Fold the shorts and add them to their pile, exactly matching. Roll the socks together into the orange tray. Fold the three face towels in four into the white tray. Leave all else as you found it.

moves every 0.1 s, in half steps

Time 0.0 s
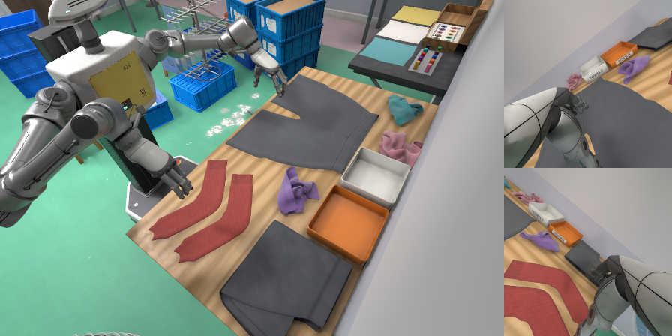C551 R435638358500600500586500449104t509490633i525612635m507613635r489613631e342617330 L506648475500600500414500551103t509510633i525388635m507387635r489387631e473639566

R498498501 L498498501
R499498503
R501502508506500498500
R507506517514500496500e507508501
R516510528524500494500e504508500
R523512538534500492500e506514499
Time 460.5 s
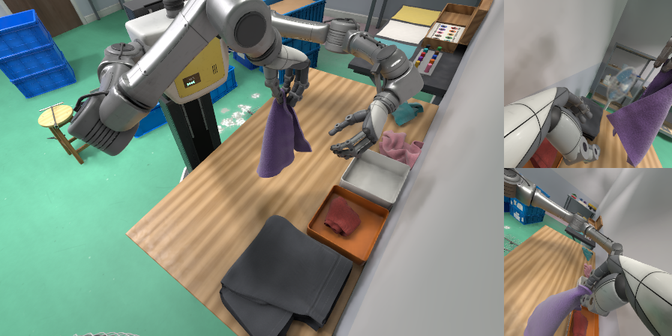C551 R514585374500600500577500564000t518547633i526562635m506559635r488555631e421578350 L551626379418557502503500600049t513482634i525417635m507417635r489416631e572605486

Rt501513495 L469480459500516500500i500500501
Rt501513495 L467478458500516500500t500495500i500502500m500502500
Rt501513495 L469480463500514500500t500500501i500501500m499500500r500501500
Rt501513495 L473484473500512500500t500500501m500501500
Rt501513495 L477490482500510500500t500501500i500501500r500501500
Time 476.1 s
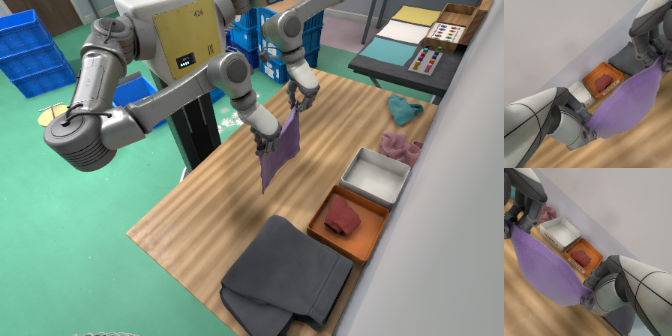C551 R500628378481598510585521452000t518547633i526561635m506559635r488555631e407584346 L528627418484598514427479564000t517458634i525443634m507444638r489449632e574560497

Rt501513495 Lt502483494
Rt501513495 Lt502483494
Rt501513495 Lt502483494
R498500501t501513495 L499502503t502483494
R496506502t501513495 L498508505t502483494
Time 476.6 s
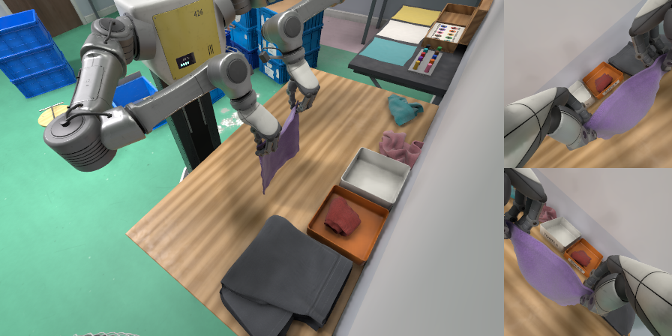C551 R500628378481598510585521452000t518547633i526561635m506559635r488555631e407584346 L528628418484598514427479564000t517458634i525443634m507444638r489449632e574560497

R496512500t501513495 L499514507t502483494
R495518498t501513495 L501516506t502483494
R493520499t501513495 L501518506t502483494
R493522499t501513495 L499522507t502483494
R497520497t501513495 L502522504t502483494
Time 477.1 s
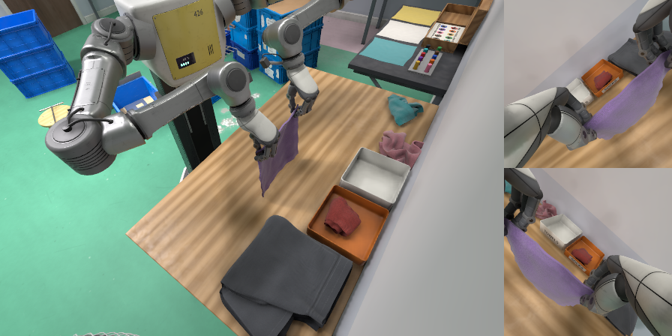C551 R499633378481598510585521452000t518547633i526561635m506559635r488555631e406587346 L528633420484598514427478564000t517458634i525443634m507444638r489449632e575563497

R503520492t501513495 L507520497t502483494
R514518487t501513495 L515518489t502483494
R523518483t501513495 L523518483t502483494e501506497
R531516480t501513495 L529516481t502483494e498506494
R533516479t501513495 L533516479t502483494
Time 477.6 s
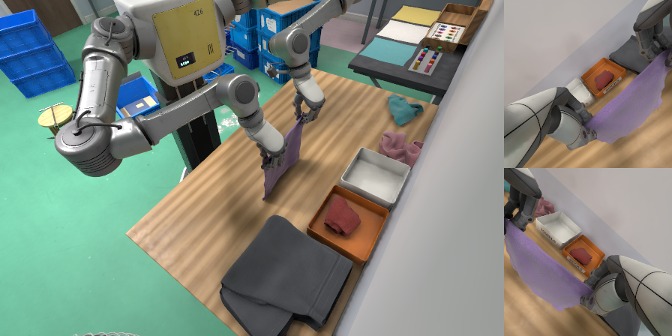C551 R504638373481598510585522452000t518547633i526561635m506559635r488555631e408590347 L534638416484598514427478564000t517458634i525443634m507444638r489449632e575566497

R531518480t501513495 L531518480t502483494
R529516481t501513495 L530516478t502483494
R526516480499502498500t501513495 L526516480499500498500t502483494
R526516480498500496500t501513495 L526516480t502483494
R526516480498500496500t501513495 L527516482497500497500t502483494
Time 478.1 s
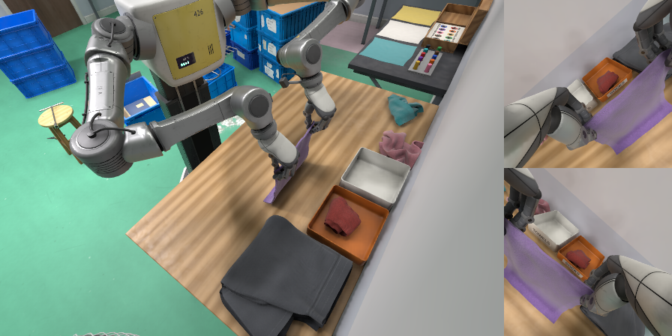C551 R512643368482598510585521452000t518547633i526561635m506559635r488555631e413593348 L542643410484598514427479564000t517458634i525443634m507444638r489449632e575570496

R529518481498500496500t501513495 L529516481t502483494
R529518481498500496500t501513495 L527518482497500497500t502483494
R526520480496500495500t501513495 L529520481497500497500t502483494
R526522480t501513495 L529522481496500495500t502483494
R528524479498502494500t501513495e514510507 L528524479496500495500t502483494e497516488
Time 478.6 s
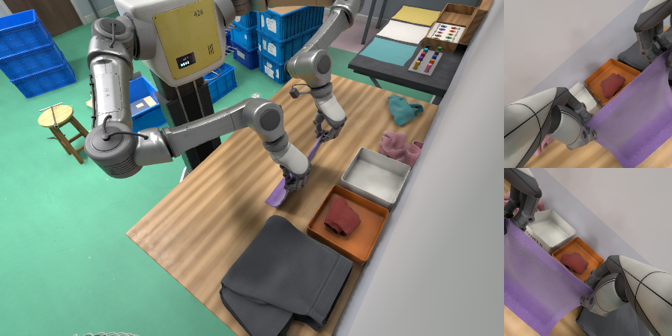C551 R520649362484598508586518452000t518547633i526561635m506559635r488555631e418597350 L550649405487598512426482565000t517458634i525443634m507444638r489449632e575574495

R530526478497500493500t501513495e517516510 L528528479495500493500t502483494
R528530479494500492500t501513495e516522511 L528530479492500492500t502483494
R525534483493500490500t501513495 L527532482492500492500t502483494
R522530486493500488500t501513495 L521530484492498491500t502483494
R517528488493500488500t501513495 L517528488491498489500t502483494
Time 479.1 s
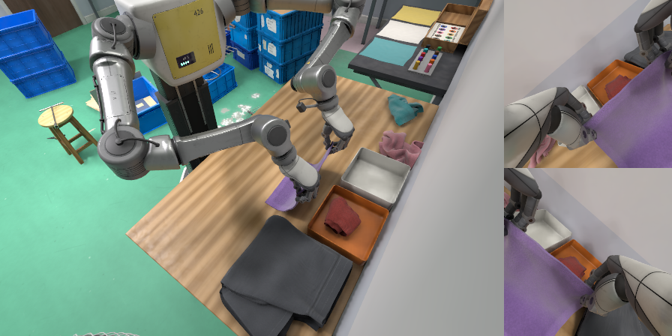C551 R527656357491600504587510452000t518547633i526561635m506559635r488555631e421602352 L557656399492599507425490566000t517458634i525443634m507444638r489449632e575580494

R509526490492500486500t501513495 L510528493488500488500t502484494
R505526496493500483500t501513495 L506526498488500488500t502484494
R502526499492500482500t501513495 L502524499487500486500t502484494
R502522499490500482500t501512495 L501520497487500486500t502484494
R500518500492500486500t501512495 L500518500488500488500t502484494
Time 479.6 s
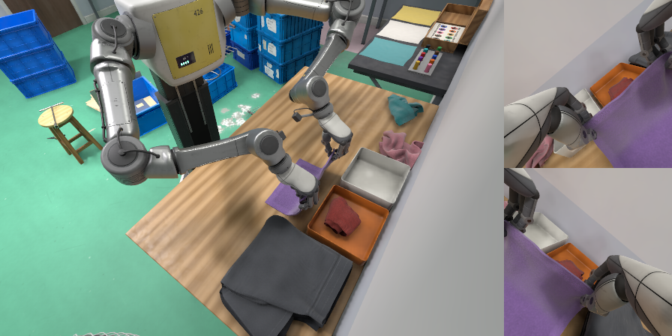C551 R530664355506600496587493451000t518547633i526561635m506559635r488555631e417611354 L560664397505600496425506566000t517458634i525442634m507444638r489449632e574588494

R500512500494500492500t501512495 L500512500492500492500t502484494
R498504501498500494500t501512495 Lt502484494
Rt501513495 Lt502484494
R498498501t501513495 L498498501t502484494
Rt501512495 Lt502484494
Rt501512495 Lt502484494
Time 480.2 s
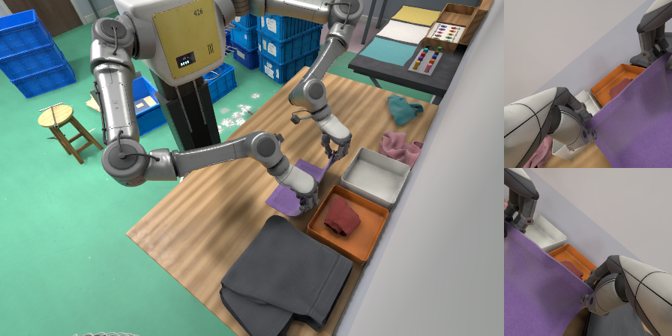C551 R530665355509599495587490452000t518547633i526561635m506559635r488555631e415614355 L560665397507600494425509566000t517458634i525442635m507444638r489449632e574591495

Rt501513495 Lt502484494
Rt501513495 Lt502484494
Rt501513495 Lt502484494
Rt501512495 Lt502484494
Rt501512495 Lt502484494
Rt501513495 Lt502484494
Rt501513495 Lt502484494
R495498504t501513495 L497498503499500498500t502484494
R490500507496500495500t501513495 L492502506495500493500t502484494
R485504511493500490500t501513495 L485504511492500491500t502484494e498514501
R478508514492500486500t501512495 L477506517488500488500t502484494
R475506517490500482500t501512495 L473506518487500486500t502484494
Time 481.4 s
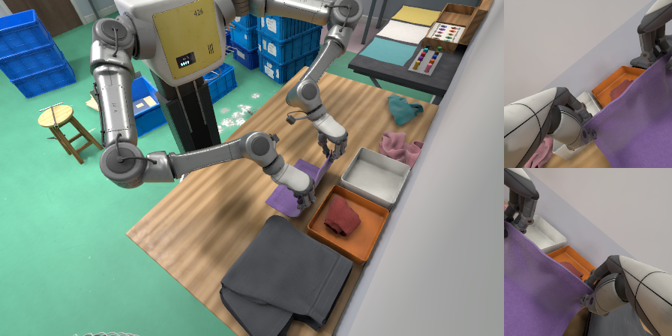C551 R528666357515598491586483452000t518547633i526561635m506559635r488555631e411618356 L558666399513598488426517565000t517457634i525442635m507444638r489449632e574593496

R471510519489500481500t501512495 L472510521487500484500t502484494
R471512519489500481500t501512495e455544517 L472512521486500482500t502484494
R471514519489500481500t501512495e457544521 L472512521484500483500t502484494
R472514521489500481500t501512495e458546525 L471514519485500485500t502484494
R472518521490500482500t501512495e457548527 L472516521487500486500t502484494
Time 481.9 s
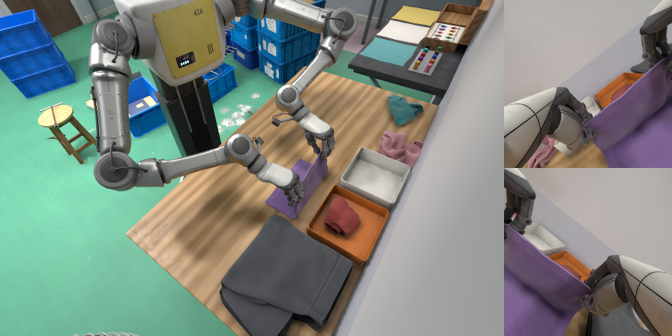C551 R522668360530594483582466454000t518547633i526561635m506559635r488555631e399630361 L552668403526594477429535562000t517457634i525442635m507444638r489449632e572603497

R472520521490500482500t501512495e461548530 L474520520487500486500t501484494
R471522519491500484500t501512495 L472522521487500486500t501484494
R471526519491500484500t501512495 L472524521487500486500t501484494
R472528521491500484500t501512495 L472526521488500488500t501484494e482540493
R472530521491500484500t501512495 L474528520490500487500t501484494
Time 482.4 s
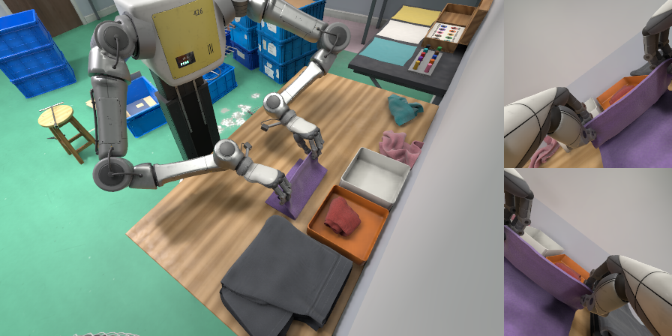C551 R515674365544586475575449458000t518547633i526561635m506559635r488555631e388642369 L545674408538586466435551557000t517457634i525442635m507444638r489449632e568614497

R473528518494500485500t501512495 L475528517491500489500t501484494
R477528517494500487500t501512495 L475528517491500489500t501484494
R479528516493500488500t501512495 L477530517492500491500t501484494
R480530515493500490500t501512495e476530536 L480530515492500491500t501484494e481532495
R481528512496500491500t501512495e480524530 L484526513492500492500t501484494e484526494
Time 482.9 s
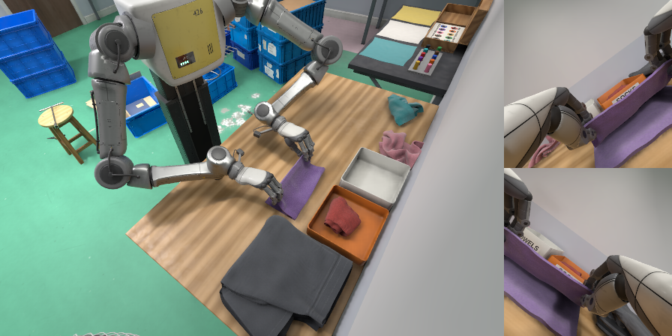C551 R510682369553579469569438462000t518547633i526561635m506559635r488555631e379652380 L539682412546579459441561552000t517457634i525442635m507444638r489449632e563624496

R485522511497500493500t501512495e486518523 L487520510496500495500t501484494e487520495
R492512506t501512495e494510516 L492510506t501484494
Rt501512495 Lt501484494
Rt501512495 Lt501484494
Rt501512496 Lt501484494
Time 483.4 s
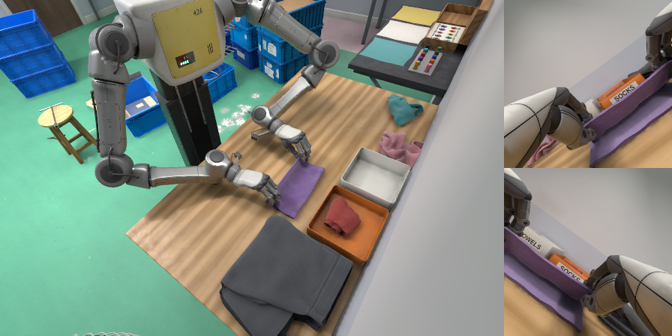C551 R508685370556577468567436462000t518547633i526561635m506560636r488555631e377654383 L538685413548577458442564551000t517457634i525442635m507444638r489449632e561626496

Rt501512496 Lt501484494
Rt501512495 Lt501484494
Rt501512495 Lt501484494
R499500503t501512495 L499502503499500498500t501484494
R498504505499500498500t501512495 L498506505t501484494
R496508506498500496500t501512495 L495508509497500497500t501484494
R494510507t501512495 L494510511497500497500t501484494
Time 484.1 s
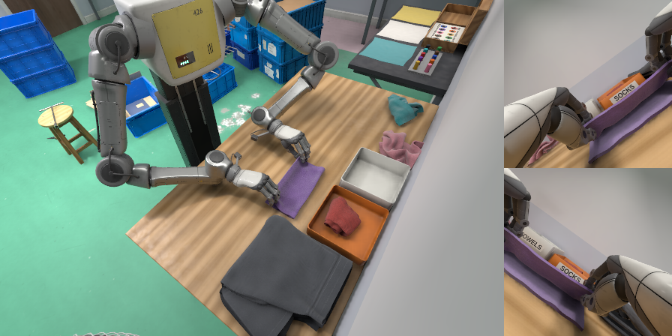C551 R508686371557576468566435463000t518547633i526562635m506560636r488555631e376655385 L537686414549576457443565550000t517457634i525442635m507444638r489449632e561627496

R496512506497500497500t501512495 L496510511497500497500t501484494
R497508503t501512495 L497508508t501484494
R497506503499500498500t500509496i498492497m500496497r500501500 L498506505499500498500t501487495i499506498m499508495r500498500
Rt499501499i498496499m501500499r500505500 Lt500495498i499501500m499501497r500493500
Rt498492501i499501500m501504500r500509500 Lt499504500i500495500m499494497r500488500
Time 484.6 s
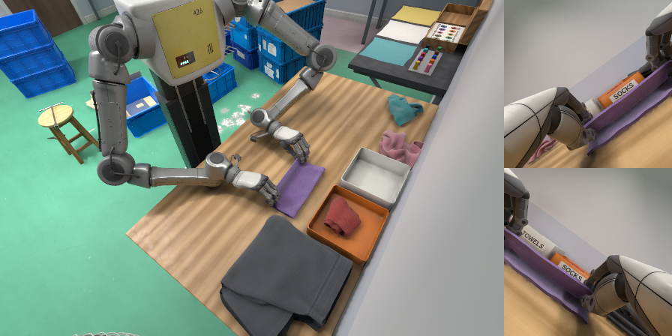C551 R507688372558575467565433463000t518546633i525562635m506560635r488558631e376657387 L537688415550575456444566550000t517457634i525441635m507442637r489445631e560630497

Rt498489502i499503500m500505500r500509500 Lt499507501i500494501m499492498
Rt498489502m500505501 Lt499508501i500494500m500492499r500493500
Rt499495501 Lt499504500i500497500m500496500
Rt500499500m500501500 Lt500501500r500498500
Lm500501500
Li500501500
R498496501
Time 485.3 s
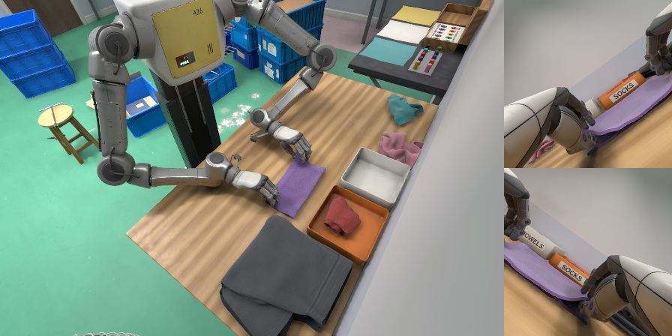C551 R507688372558575467565433463013t516536634i525565635m506565635r488565631e376657387 L537688415550575456444566550012t516464634i525435635m507435635r489435631e560630497

L499496503
R500496500
R500496500 L498496501
R499494503 L498496501i500499500
R498494501502500504500t500499500i500501500m500501500r500501500 L498496501502500504500t500501500m500499500r500499500
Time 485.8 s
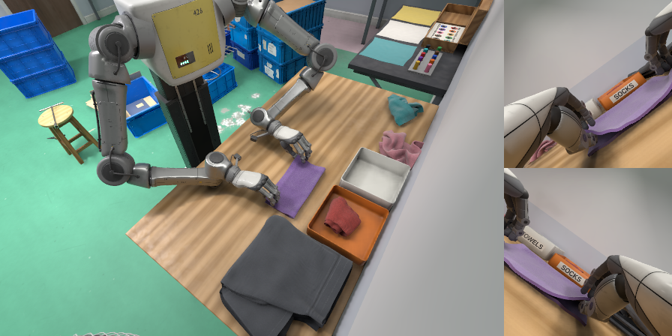C551 R507687372558575467565434463013t516536634i525565635m506565635r488565631e376656387 L537687415550575456444566550012t516464634i525435635m507435635r489435631e560629497

R498494501506500508500m501500500 L499494503508500509500t500501500
R497494503509500516500t500498500i500502500m500502500r500502500 L497494503513500514500t500502500i500498500m500498500r500498500e513480501
R497494503512500523500t500499500i500501500m500501500r500501500 L497494503517500519500t500500499i500499500m500499500r500499500
R497496503513500525500t500498500i500502500m500502500r500502500 L497496503518500521500t500502500i500498500m500498500r500498500
R495496504512500523500t500499500i500501500m500501500r501500500 L497496503517500519500t500501500i500499500m500499500r500499500
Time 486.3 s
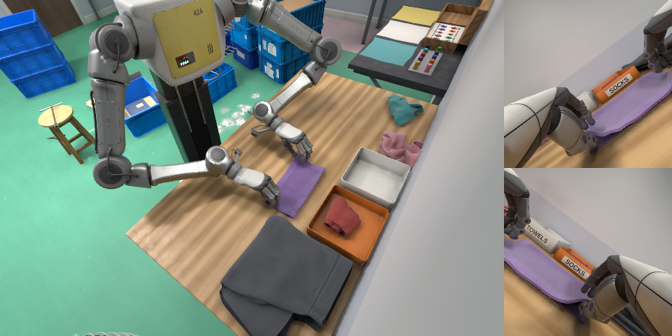C551 R506687372545586475575449458017t516534634i525567635m507567635r488568631e378651379 L536687416538586467435550557016t516466634i525433635m507433635r489432631e563625499

R494496507511500521500t500497500i500503500m500503500r500503500 L495496504516500517500t499504500i500496500m500497500r500497500
R495494504511500519500t500500499i500501500m500501500r500501500 L495496504515500515500t500501500i500499500m500499500r500499500e513476499
R496496502510500518500t500497500i500503500m500503500r500504500 L495496504513500514500t499503500i500496500m500496500r500496500
R497496503510500518500t500499500i500501500m500501500r500501500 L497496503513500514500t500501500i500499500m500499500r500499500
R495496504509500516500t499496500i500504500m500504500r500504500 L495498504513500514500t499504500i500496500m500496500r500496500
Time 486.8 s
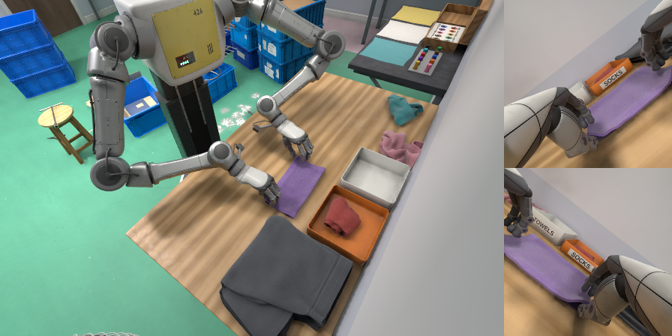C551 R505687373530594483582466454023t515531634i525570635m507570635r489571631e383644371 L535687417525594478429533562023t515469634i525429635m507430635r489429631e566620499

R495496504508500514500t500499500i500501500m500501500r500501500 L497496503510500513500t500501500i500499500m500499500r500499500
R494498502506500513500t499496500i500503500m500503500r500503500e516476478 L495496504508500509500t499504500i500497500m500496500r500496500
R496496502505500511500t500498500r500501500 L497496503508500508500t500501500i500499500m500499500r500499500
R495490504t499496500i500504500m500504500r500503500 L495490504t499504500i500496500m500497500r500497500
R494480507t500499500i500501500m500501500r500501500 L493480505t500501500i500499500m500499500r500499500
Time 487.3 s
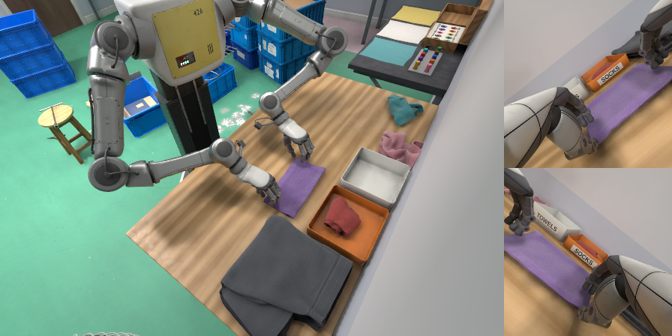C551 R504686374521597488584475453032t515527634i525575635m507575635r489575631e386639367 L534686418518597484427524564031t515473634i525425635m507426635r489425632e567617500

R490468507t499497500i500503500m500503500r500503500 L490468507500500500500t499504500i500497500m500496500r500497500e507484495
R489460509t500499500i500501500m500501500r500501500 L489462509t500501500i500500501m500499500r500499500e508480492
R488462507t499496500i500504500m500504500r500504500 L489462509t499503500i500497500m500497500r500496500
R490466507 L491468508
R493476505m500502500 L493478505r500498500
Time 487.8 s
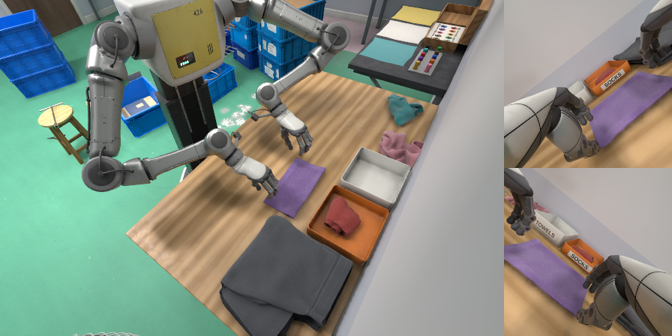C551 R501678376522597487584475453039t514523634i525578635m507579635r489579632e385636365 L531677420518597484427524564038t514476634i525422635m507422635r489421632e569614500

L495490504t500501500i500499500
hold
hold
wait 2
R494496501498500496500 L499496498499504498500t500502500i500498500m500498500r500498500
R490494498497500493500 L499494494497510499500r500499500
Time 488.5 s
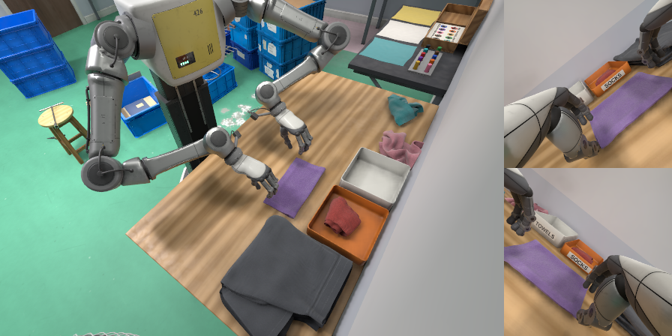C551 R501677376522597487584474453040t514523634i525579635m507579635r489579632e384636364 L531677420518597484428525565039t514477634i525421635m507421635r489420632e569613499

R486494493494500492500 L502494488495516498500t499505500i500495500m500495500r500496500
R485492491493498488500 L501492487495520498500t500501500i500499500m500499500r500499500
R483492492492498486500 L503492486495522498500t499504500i500496500m500496500r500496500e511474510
R481492491493498483500 L503490486495522498500t500501500i500499500m500499500r500499500e511472510
R478492490492498482500 L502490484492524497500t499505500i500496500m500496500r500495500e510474513
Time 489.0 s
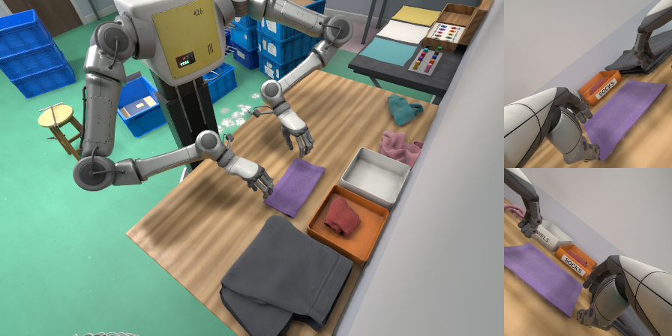C551 R497675373533593482581463455040t514523634i525579635m507579635r489579632e376638367 L532675416517596477440529575049t513482634i525417635m507416635r489416632e571608502

R477492488490498482500e457506516 L502490484492526497500t500501500i500499500m500499500r500499500
R479490487491498484500 L504492483494528496500t499504500i500496500m500496500r500496500
R479490487492500486500 L505492481494528496500t500501500i500499500m500499500r500499500
R479490487492500486500 L503492481495528498500t499504500i500496500m500496500r500496500
R479490487493498488500 L501492482495528498500t500501500i500499500m500499500r500499500
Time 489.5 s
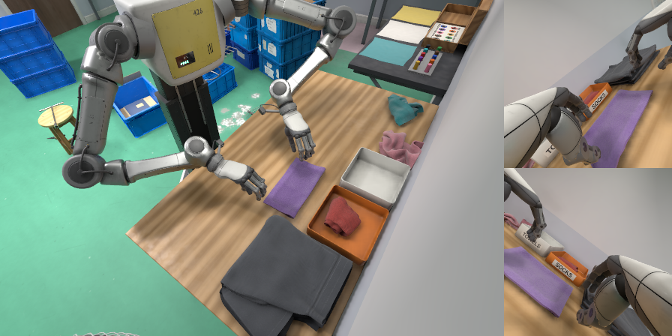C551 R493672369545586475576448460040t514523634i525579635m507579635r489579632e365639372 L532673410514594468461535585056t513485634i525413635m507413635r489412632e574602506

R482492488496498491500 L499494483495526498500t499504500i500496500m500496500r500496500e508478508
R484492487498498494500 L501496482497526497500t500501500i500499500m500499500r500499500
R486492487 L500498480501526497500t499504500i500496500m500496500r500496500
R485490485 L500498480504528498500t500501500i500499500m500499500r500499500
R485490485501498502500 L498498479506528498500t499504500i500496500m500496500r500496500
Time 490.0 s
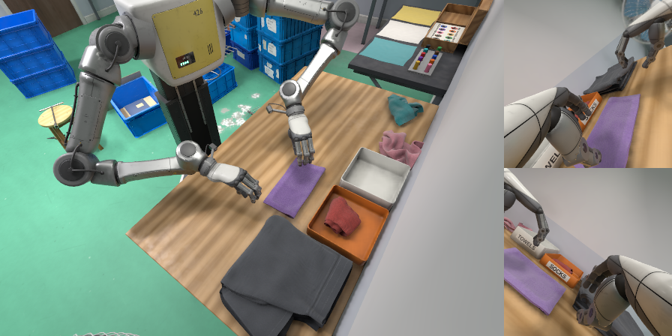C551 R489670365549583474574444462040t514523634i525579635m507579635r489579632e358638373 L532673405508593465484536592064t512489634i525409635m507409635r489408632e575597507

R485490485502498504500 L497498477507530497500t500502500i500498500m500498500r500498500
R485488485502498504500e491468480 L496500476510532498500t499505500i500495500m500495500r500495500
R485488485502500506500 L495502474514534496500t500502500i500498500m500498500r500498500
R484490483502500506500 L495502474515534495500t499504500i500496500m500496500r500496500
R485492485502498506500 L494502472516534497500i500498500r500498500
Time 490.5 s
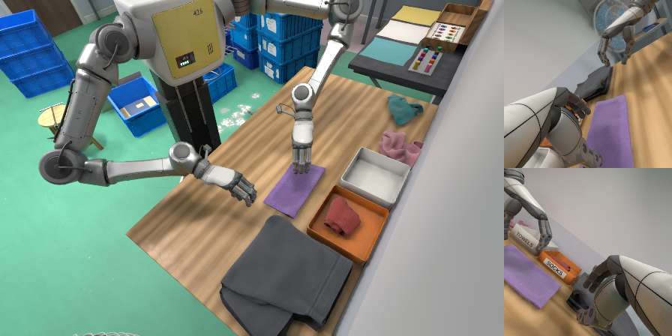C551 R485668361546585476576448462040t514523634i525579635m507579635r489579632e355630369 L531674398502596473512526596073t511494634i525404635m507404635r489404632e575588499

R487490484502498506500 L495504474516534497500t499505499i500495500m499495500r500495500
R487488484503498507500 L493504475516532497500t500502499i500498500m499498500r500498500
R487490484503500507500 L496504476516530497500t499505500i500495500m500496500r500495500
R487490486503500507500 L494504476516528497500t500502500i500499500m500499500r500499500
R488490488505500507500 L496506480515526495500t499504500i500496500m500496500r500496500
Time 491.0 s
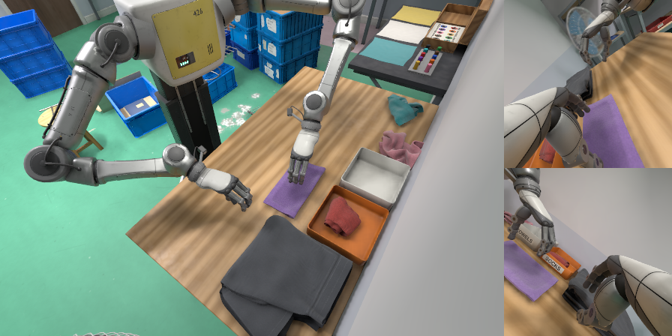C551 R481666356541589479580454461040t514523634i525579635m507579635r489579632e354622364 L530676392498599488540512591085t510500634i525398635m506399635r488398632e572578484

R488492488502498506500 L495506483514524496500t500501500i500498500m500498500r500498500
R491492489502498506500 L495508485512520497500t499505500i500495500m500495500r500495500
R492492491502500506500 L497508488510516498500t500501500i500499500m500498500r500499499
R493492494502500504500 L499508492506512499500t499504500i500496500m500496500r500496499
R496494495502500504500 L498508496504508500500m500497500
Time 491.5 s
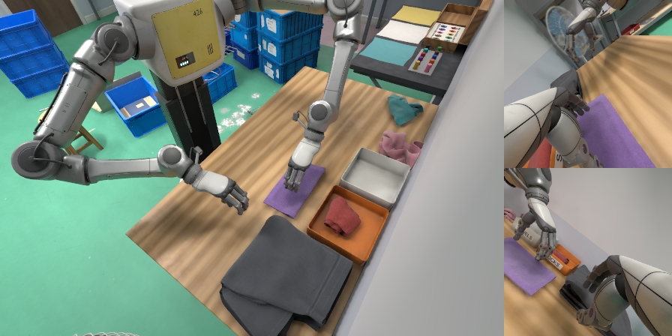C551 R479665353538591482582458461040t514523634i525579635m507579635r489579632e353616362 L529678388499600498554503584092t510503634i525395636m506395635r488394631e567574473

R497494497 L498514501m500497500r500497500
R497496499501500502500 L499518503
R497496499501500502500 L500524504
R497496499 L502524504
R498496501501500502500 L501522502
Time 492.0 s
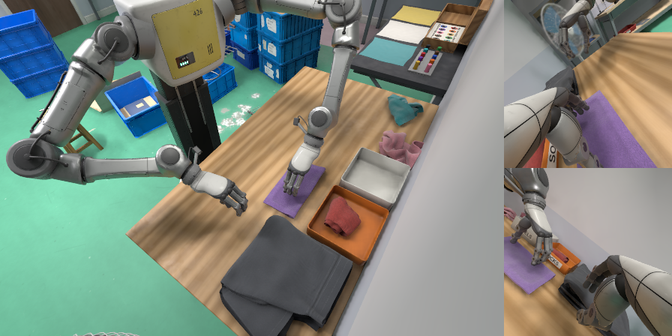C551 R478664352536592483583460460040t514523634i525579635m507579635r489579632e352614361 L529683388499600499556501583098t509506634i525391635m506391635r488391631e566578471

R498498501 L499516503
L499508503
hold
hold
hold
L501504502499498498500
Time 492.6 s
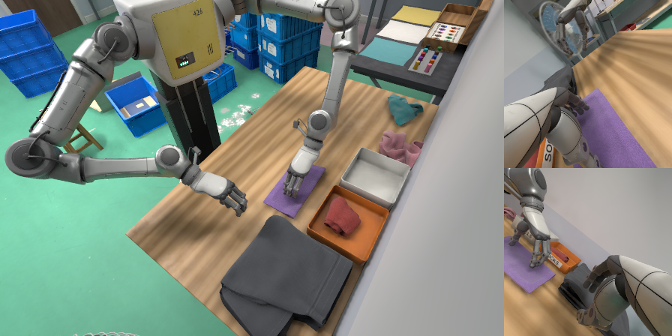C551 R478664352535592483583461460040t514523634i525579635m507579635r489579632e352613361 L529686388499600499556501583098t509506634i525391635m506391635r488391631e566581471

L501510502499496498500
L499514503500494500500
L499514503500494500500
L499512503500494500500
L501510502500494500500
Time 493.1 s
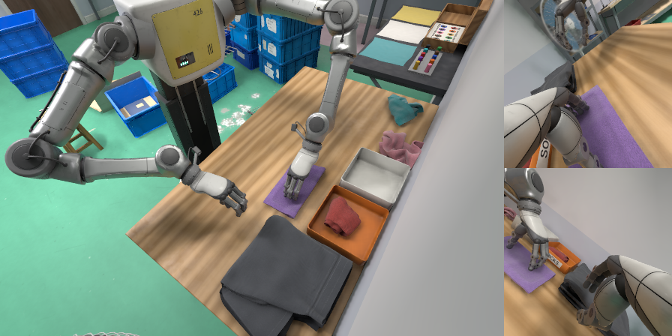C551 R478664352535592483583461460040t514523634i525579635m507579635r489579632e352613361 L529690388499600499552501585098t509506634i525391635m506391635r488391631e565583471

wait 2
L500500504
hold
Lt500499500i500502500m500502500r500502500
Lt500497501m500501500r500504500
Lt500490502i499506501m500503500r500505500
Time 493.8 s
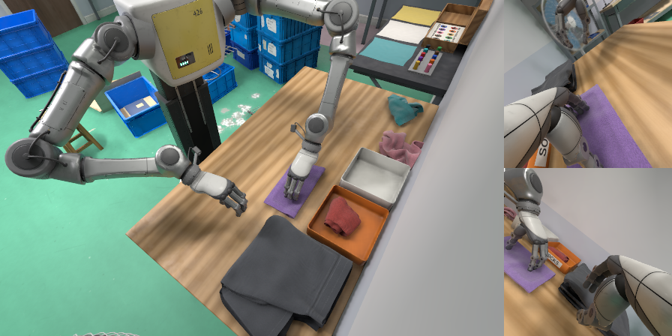C551 R478664352535592483583461460040t514523634i525579635m507579635r489579632e352613361 L529690388499600499551501586097t509505634i525393635m506392635r488394631e565584471

Lt500482502i499509502m500505500r500504500
L501500502t500482502i499509502
Lt500487500i500507501m500504500r500502500
Lt499491499i500506500m500503500r500502500
Lt499493499m500503500r500502500
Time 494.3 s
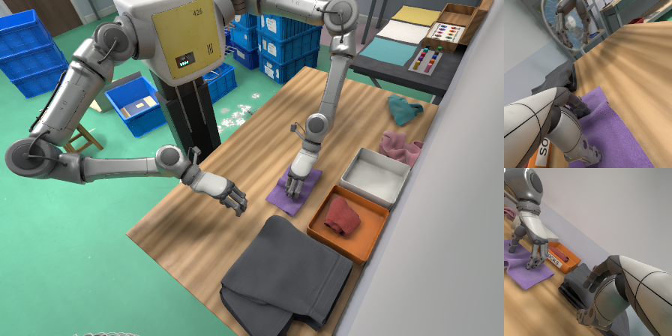C551 R478664352535592483583461460040t514523634i525579635m507579635r489579632e352613361 L529690388500600499551501586072t512488636i524402637m506397635r488398631e565584471

Lt499493499i500506499m500505500r500504500
Lt499493498i500507499m500506500r500506500
Lt499492498i500508499m500507500r500507500
Lt500493498i500508499m500509500r500508500
Lt499496499i500507499m500508500r500507500
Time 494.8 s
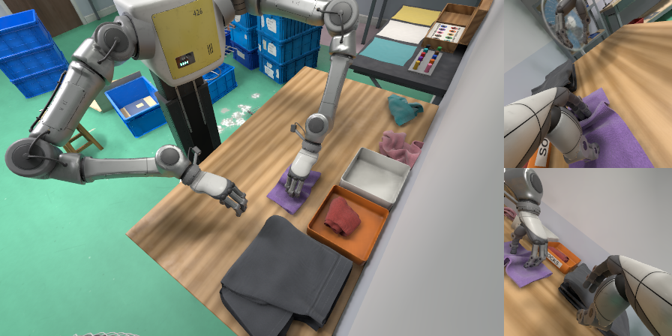C551 R478664352535592483583461460040t514523634i525579635m507579635r489579632e352613361 L529690388499600499551501586052t514479633i524412635m506408635r489408631e565584471

Lt499502500i500502500m500503500r500503500
Lt498510500i500495500m500498500r500498500
Lt498514500i500492500m500495500r500495500
Lt498513500i501492500m500495500r500495500
Lt498510500i501494500m500496500
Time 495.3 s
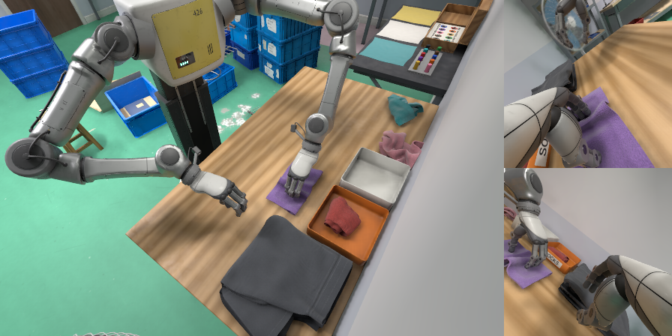C551 R478664352535592483583461460040t514523634i525579635m507579635r489579632e352613361 L529690388499600499551501586068t512491634i525407635m506406635r489406631e565584471

Lt499506500
Lt499504500i500497500m500498501
Lt500498500i500501500m500501500r500502500
Lt500494500i500503500m500501500r500505500
Lt501487500i499507500m500503500r500505500
Lt501481499i499510500m500506500r500504500
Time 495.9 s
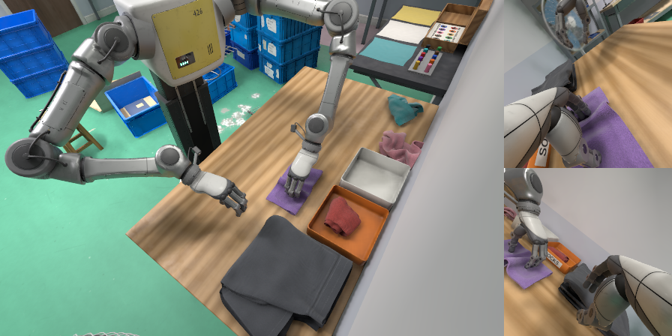C551 R478664352535592483583461460040t514523634i525579635m507579635r489579632e352613361 L529690388499600499551501586064t512488634i525408635m506406635r489409631e565584471

Lt501482499i499511500m500507500r500504500
Lt500487499i500510500m500508500r500506500
Lt499494500m500506500r500506500
Lt499501500i500502500m500503500r500503500
Lt498508501i500497500m500499500r500498500
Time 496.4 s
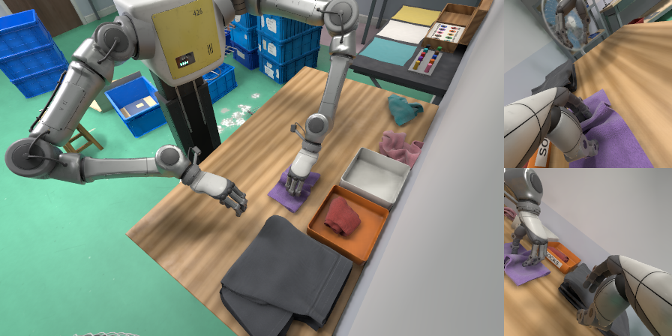C551 R478664352535592483583461460040t514523634i525579635m507579635r489579632e352613361 L529690388499600499551501586043t514475633i524417635m506414635r489416631e565584471

Lt498512500i500494500m500497500r500496500
Lt498511500r500496500
Lt499509500i501495500
Lt499506500
Lm500499501
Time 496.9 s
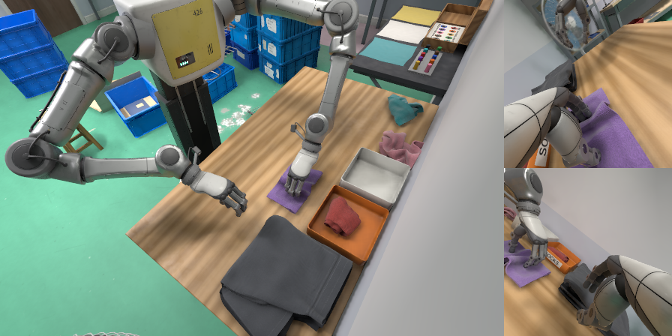C551 R478664352535592483583461460040t514523634i525579635m507579635r489579632e352613361 L529690388499600499551501586060t512488634i525412635m506412635r489411631e565584471

Lt500498500i500501500m500501500r500502500
Lt500495500i500502500m500501500r500505500
Lt501488500i499506500m500503500r500505500
Lt501482498i499509499m500504499
Lt501482498i499510499m500506499r500503500
L499500503498500501500t501486498i500510499m500507500r500505500
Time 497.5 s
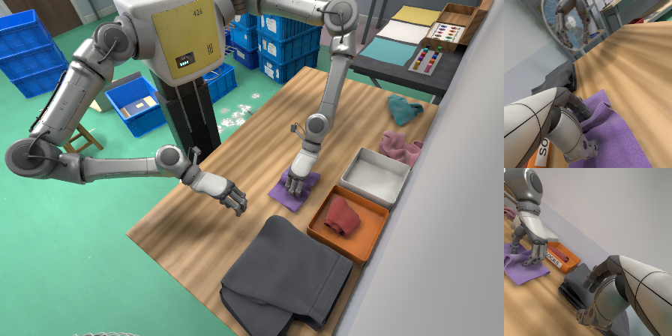C551 R478664352535592483583461460040t514523634i525579635m507579635r489579632e352613361 L529690388499600499551501586039t515473633i524420635m506416634r489417631e565584471

Lt500490498i500508499m500507500r500506500
L502500504t500492498i500508499m500507500r500507500
Lt500493498i500507499m500506499r500506500
Lt499495500r500505500
Lt499494499i500505499m500504500r500504500
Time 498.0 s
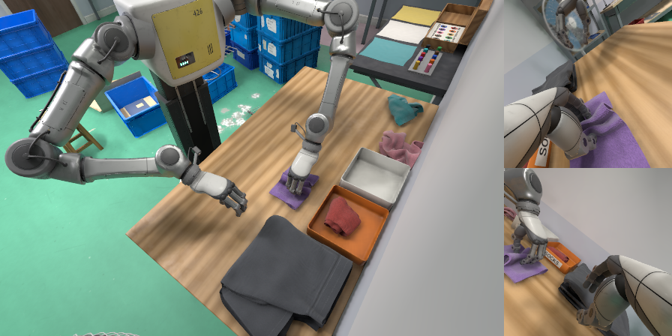C551 R478664352535592483583461460040t514523634i525579635m507579635r489579632e352613361 L529690388499600498551502586022t516465631i525428634m506425634r489425631e566585472

Lt500493498i499506499m500504500r500504500
Lt500492498i499506499m500504500r500504500
Lt500492498i499506499m500504500
Lt500491498i500507499r500503500
Lt500491498m500504500r500503500
Lt500490497i500507498m500504499r500504500
Lt500489497i499508498m500505499
Lt500489497r500504499
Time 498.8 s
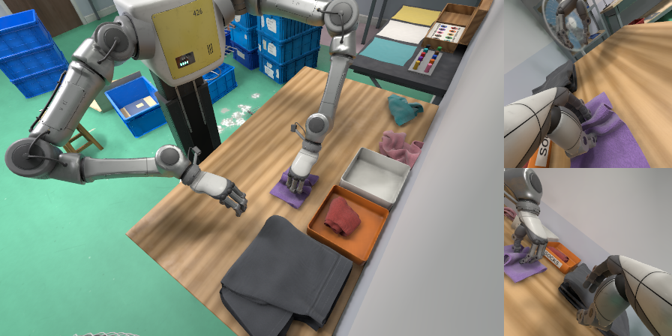C551 R478664352535592483583461460040t514523634i525579635m507579635r489579632e352613361 L529690388499600498551502586017t516464632i525431634m506429635r488431632e566584472

Lt500489497
L500500504498500501500t500489497m500504499
Lt500489497
Lt500489497i499508498m500504499r500503500
Lt500489497
